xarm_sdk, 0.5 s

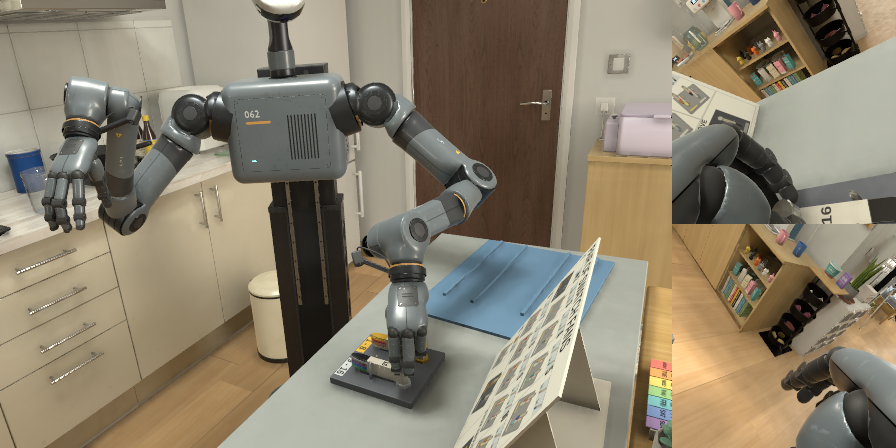R 480 -301 324, 0 1 -100, 100 0 0, 96, tips 17 -13 122, 29 106 123, 6 107 125, -18 107 121. L 579 252 61, 1 0 -100, -100 0 -1, 12, tips 20 -35 123, 25 -63 124, 6 -63 124, -13 -41 58. Base. Camera 1338 241 596, -93 -10 -34, -8 99 -7
right.set_servo_cartesian([480.3, -301.5, 324.4, -179.8, -0.4, 89.7])
right.set_gripper_position(850)
right.move_thumb(16.9, -12.7, 121.9)
right.move_index(29.1, 106.0, 123.5)
right.move_middle(5.6, 107.0, 124.6)
right.move_ring(-18.0, 106.8, 121.1)
left.set_servo_cartesian([578.8, 251.9, 60.7, -179.7, 0.0, -89.8])
left.set_gripper_position(104)
left.move_thumb(20.3, -34.8, 122.7)
left.move_index(24.9, -62.6, 124.1)
left.move_middle(5.6, -63.5, 124.0)
left.move_ring(-13.4, -41.2, 58.1)
base.move(0.0, 0.0, 0.0)

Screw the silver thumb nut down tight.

right.set_servo_cartesian([480.2, -301.1, 324.7, -179.8, -0.3, 89.7])
right.move_thumb(16.8, -12.7, 121.9)
left.set_servo_cartesian([578.3, 252.1, 61.5, -179.7, 0.0, -96.9])
left.set_gripper_position(0)
left.move_thumb(18.7, -66.3, 107.5)
left.move_index(23.0, -44.8, 117.3)
left.move_middle(5.6, -46.7, 116.3)
left.move_ring(-13.5, -43.0, 56.4)
base.move(0.0, 0.2, 0.0)
